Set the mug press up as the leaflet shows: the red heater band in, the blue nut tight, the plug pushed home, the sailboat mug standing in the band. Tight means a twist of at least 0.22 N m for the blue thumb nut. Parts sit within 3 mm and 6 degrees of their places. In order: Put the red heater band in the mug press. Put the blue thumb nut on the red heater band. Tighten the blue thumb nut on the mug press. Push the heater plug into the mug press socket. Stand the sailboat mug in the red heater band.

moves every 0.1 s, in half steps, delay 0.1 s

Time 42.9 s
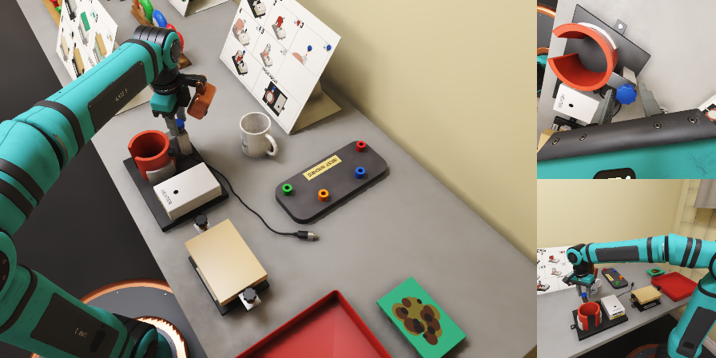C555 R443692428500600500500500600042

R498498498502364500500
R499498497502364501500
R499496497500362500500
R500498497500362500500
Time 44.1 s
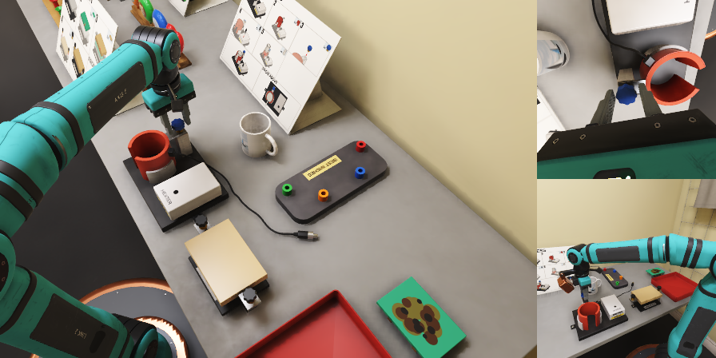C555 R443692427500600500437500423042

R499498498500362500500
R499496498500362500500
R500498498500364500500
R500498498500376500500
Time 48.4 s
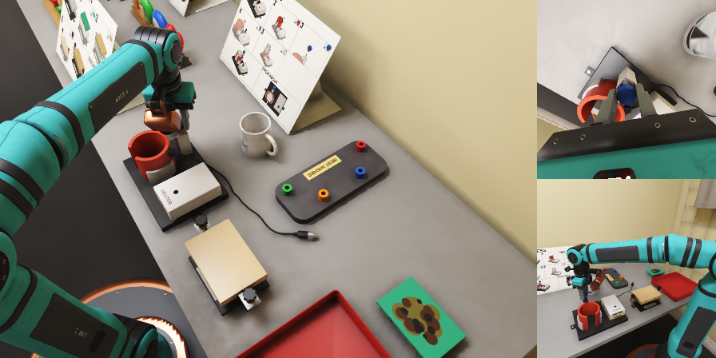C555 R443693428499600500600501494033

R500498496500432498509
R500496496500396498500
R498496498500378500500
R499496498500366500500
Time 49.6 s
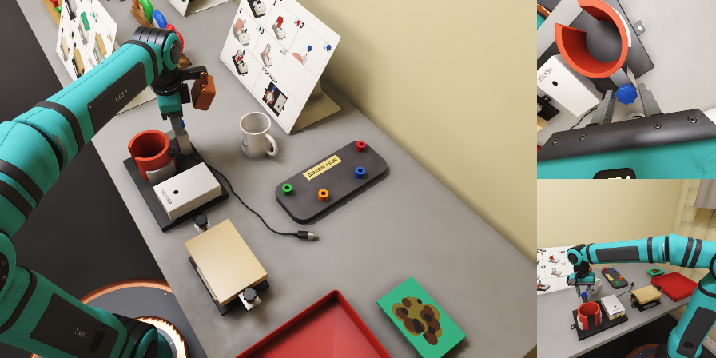C555 R443693427500600500460500592042

R499498497500362500500
R500496497500364500500
R499496498500364500500
R499496498502364499500
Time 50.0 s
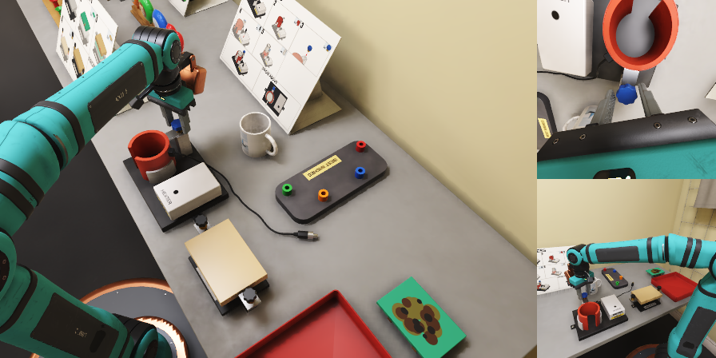C555 R443692428500600500406500534042

R498498499502362500500
R498498496500362500500
R498498498500362500500
R499498497500362500500
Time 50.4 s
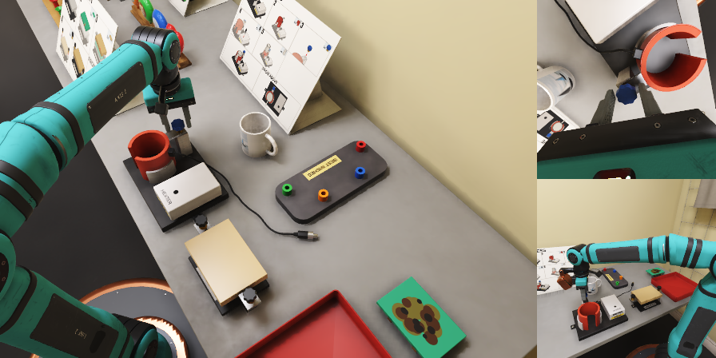C555 R443692427501600500411501454042

R499498497500362500500
R500498497500362500500
R499498498500364500500
R499498498500364500500
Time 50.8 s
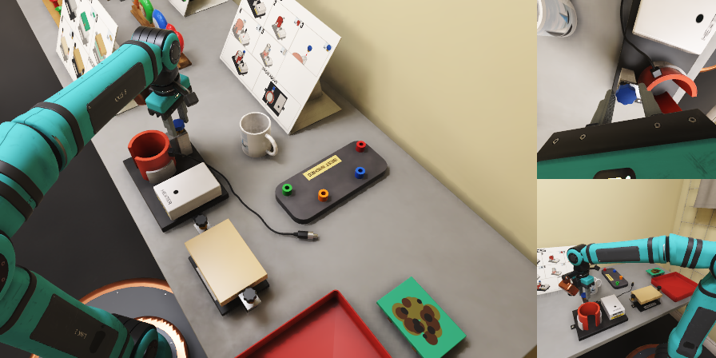C555 R443693427500600501474501404042

R498498498500366500500
R498496498498376500500
R499496498498400500460
R499498497498462499500
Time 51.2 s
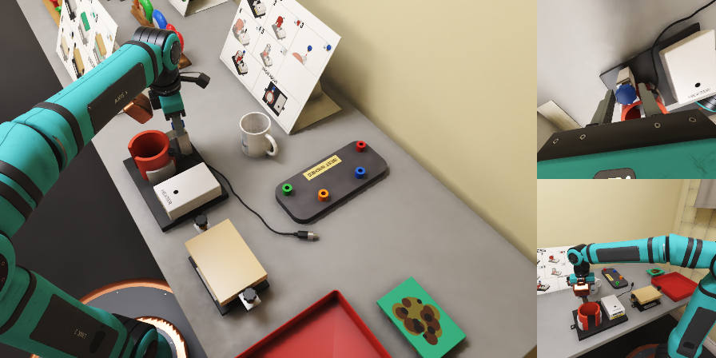C555 R443692427500600500549500413042

R499498497500530500500
R500498497500590500500
R499498497500622500500
R499498497500636500500
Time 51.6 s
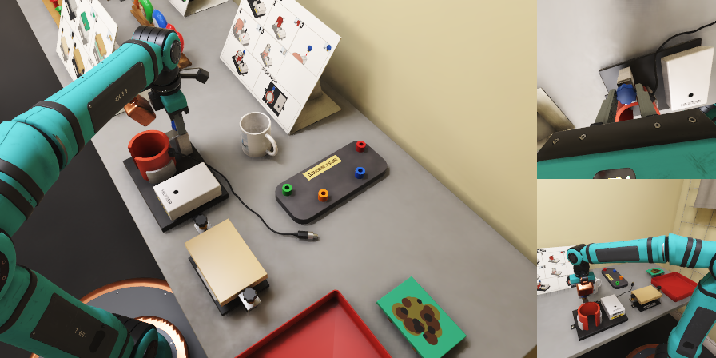C555 R443692428500600500534500406033

R499498498500638500500
R500498498500638500500
R500498498500638500500
R499498498500638500500
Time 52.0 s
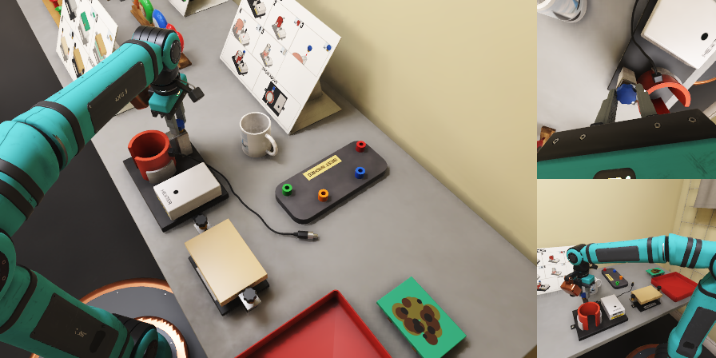C555 R443692428500600500454500411033

R501498497500638500500
R500498497500638500500
R499498497500638500500
R499498497500636500500
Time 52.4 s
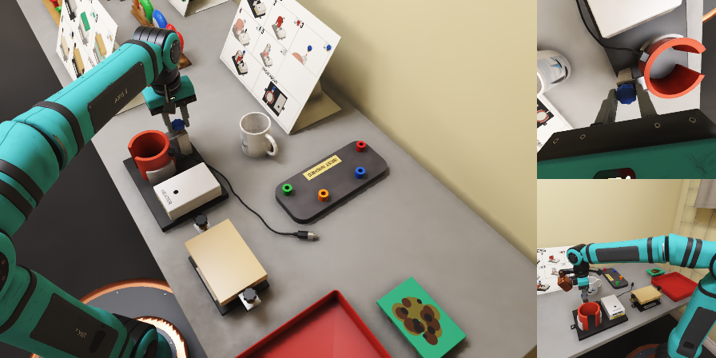C555 R443692428500600500404500474033

R498498498500636500500
R500498498500638500500
R500498498500638500500
R499498498500638500500
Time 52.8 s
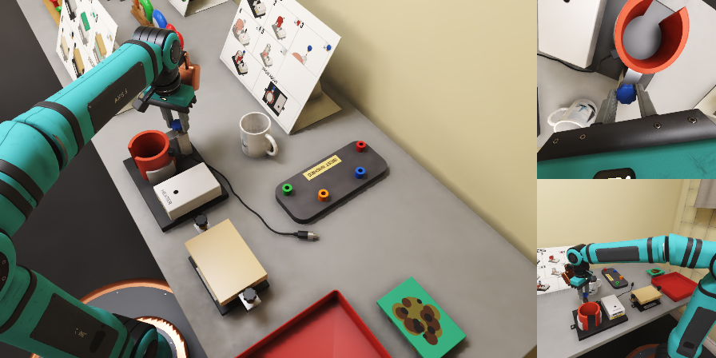C555 R443693428500600500415500552033

R500498497500638500500
R500498497500638500500
R499498497500638500500
R499498497500636500500
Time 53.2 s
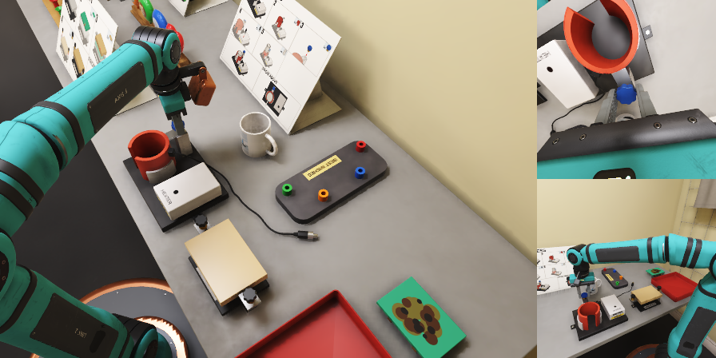C555 R443693428500600500480500598033

R500498498500636500500
R500498498500638500500
R499498498500638500500
R499498498500638500500
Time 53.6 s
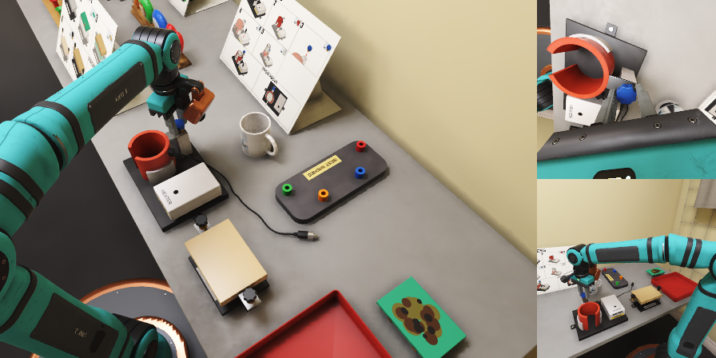C555 R443693428500600500558500581033

R500498497500634500500
R500498497500624500500
R499498497500606500500
R499498498500570500500
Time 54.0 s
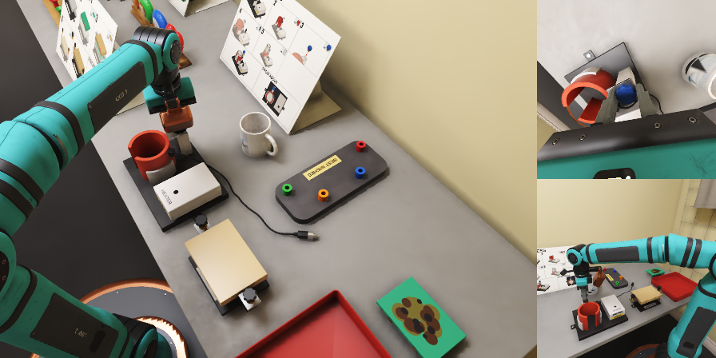C555 R443693428500600500599500517033

hold
hold
hold
hold
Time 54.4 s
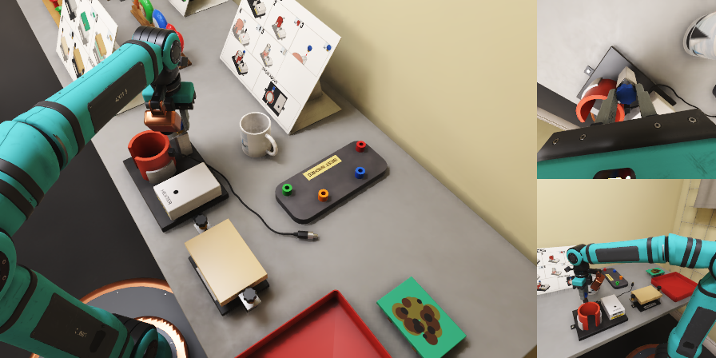C555 R443693428500600500600500495033

R500498498500468500514
R500498498500434500509
R500498498500396500500
R498498498500378500500
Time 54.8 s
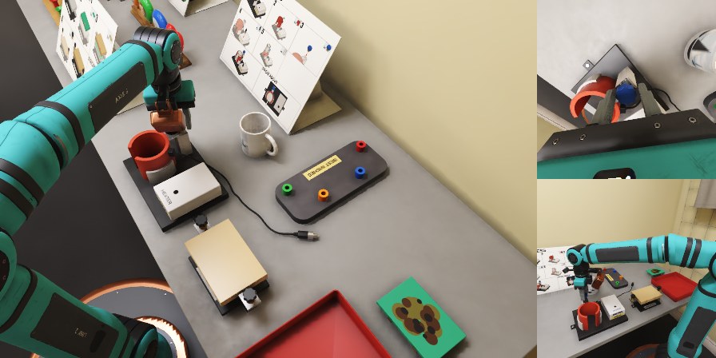C555 R443693428500600500597500525042

R499498498501366498500
R499498497501364498500
R498498496501362498500
R497498497500362500500
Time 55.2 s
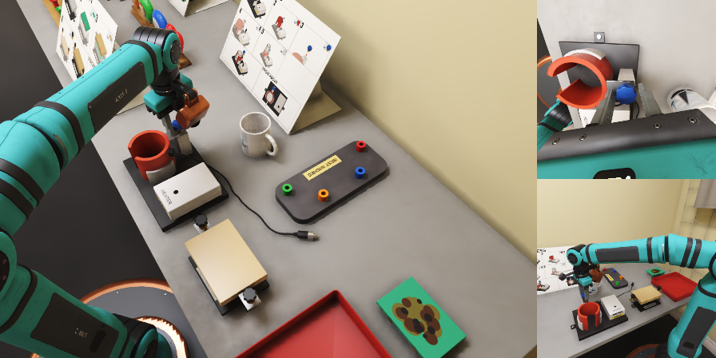C555 R443693428500600500549500587042

R499498498500362500500
R499496498500364500500
R500496498500364500500
R498496498500364500500
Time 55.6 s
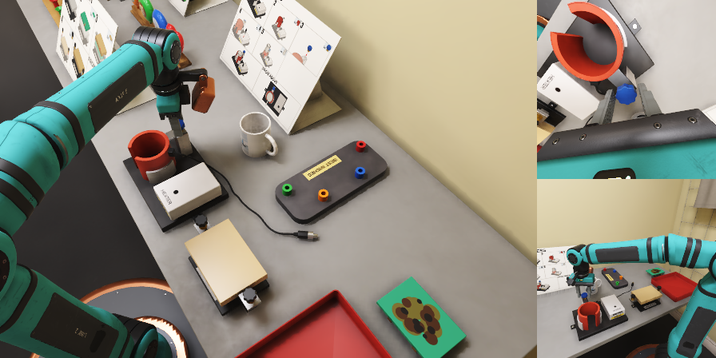C555 R443693428500600500470500595042

R499498497500362500500
R499498497500362500500
R500498497500362500500
R499498498500362500500
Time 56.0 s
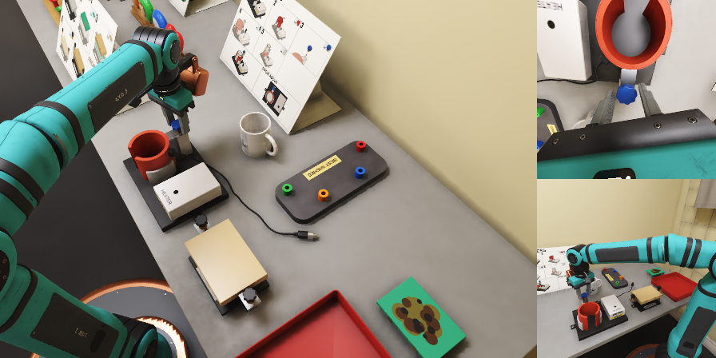C555 R443693428500600500410501543042

R499498498500362500500
R499498496500362502500
R500498496500364502500
R498498498500364500500
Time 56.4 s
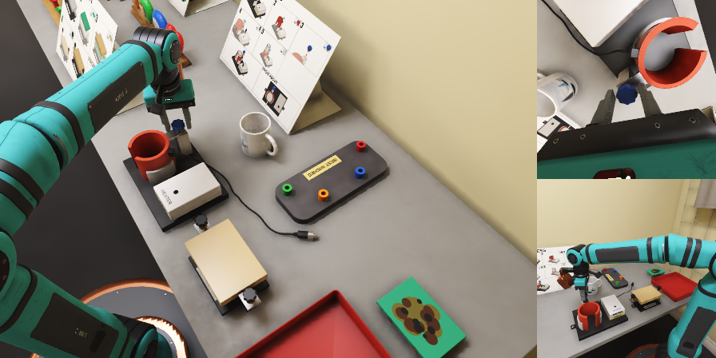C555 R443693427500600500407500463042

R498498499500364500500
R498496499500362500500
R500496497500362500500
R499496498500362500500
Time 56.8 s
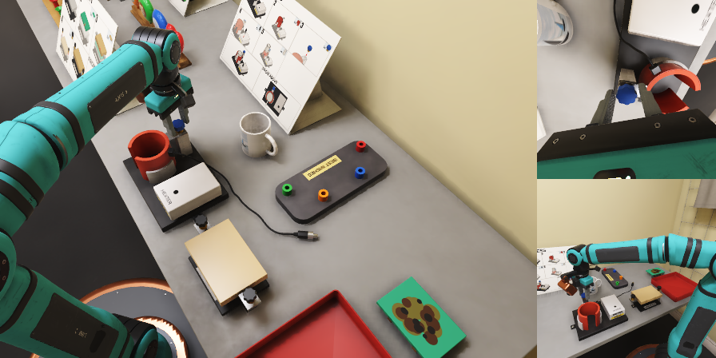C555 R443693428500600500464500407042

R499498496500362500500
R498498498500364500500
R498498498500376500500
R499498498500402500460
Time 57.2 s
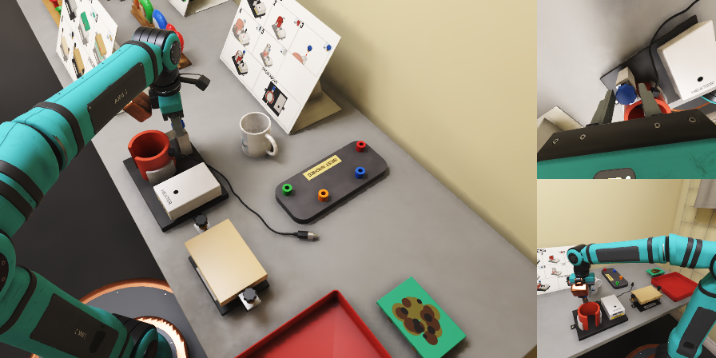C555 R443693427500600501542500409042

R499498497500478500500
R499498497500556500500
R500498497500616500500
R499498497500636500500
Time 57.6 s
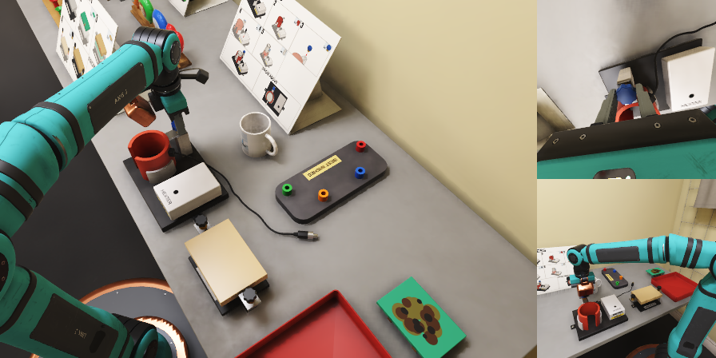C555 R443693428500600501532500405032

R499498497500640500500
R500498498500640500500
R500498498500640500500
R499498498500640500500
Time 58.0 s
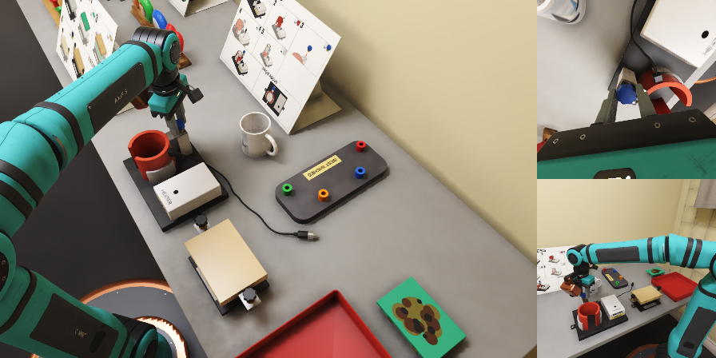C555 R443693428500600500452500412032

R499498498500638500500
R500498497500638500500
R500498497502638501500
R499498497502638501500
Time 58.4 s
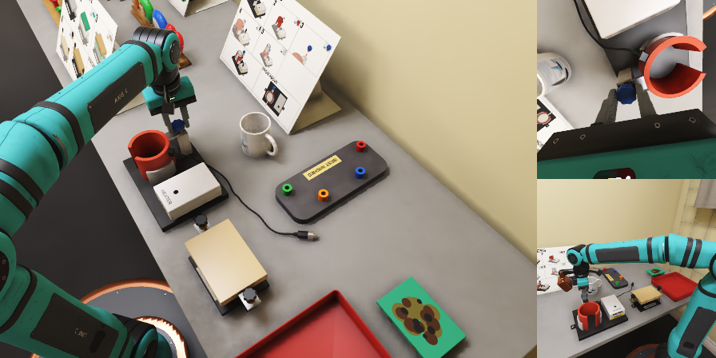C555 R443693428500600500403500476032

R499498498502638500500
R500498498500638500500
R500498498500638500500
R499498498500636500500
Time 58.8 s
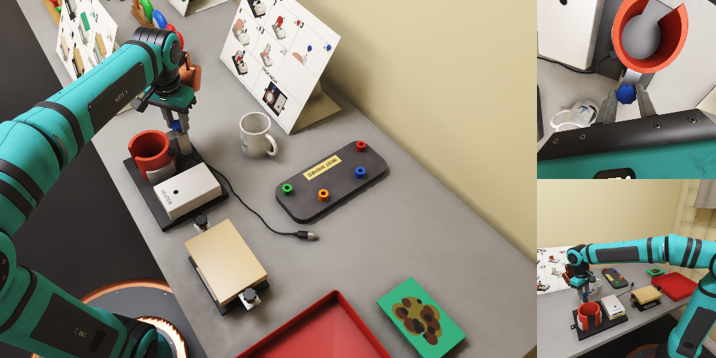C555 R443693428500600500417500555032

R501498497500618500500
R500498497500596500500
R499498497500580500500
R499498497500574500500
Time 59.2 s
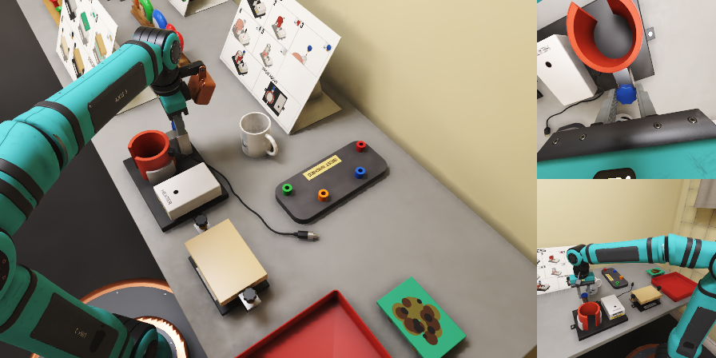C555 R443693428500600500465500594032

R499498497502574501500
R499498498502574500500
R500498498502576500500
R500498498500572500500
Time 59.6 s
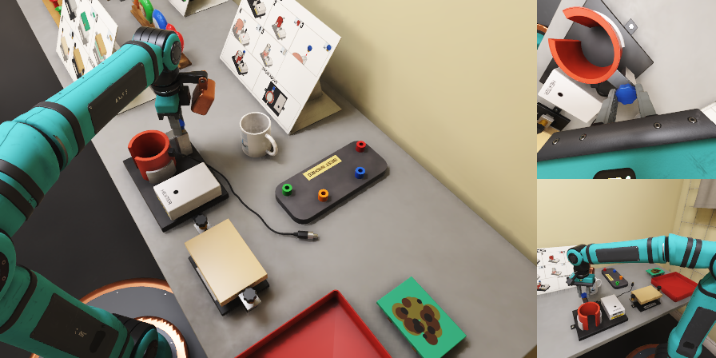C555 R443693428500600500508500600031

R500498498500560500500
R500498498500544500500
R499498498500494500500
hold
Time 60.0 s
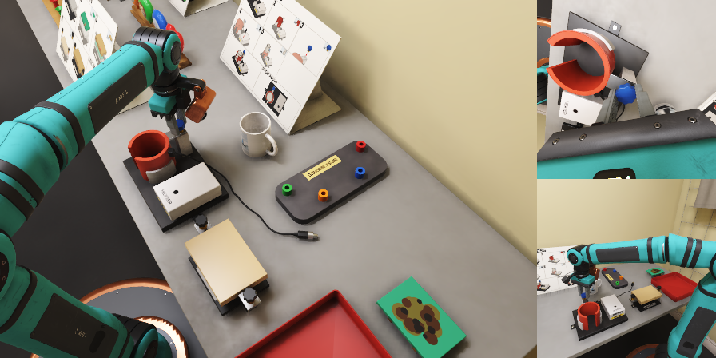C555 R443693427500600500533500595030

hold
hold
hold
R498498499500494500516
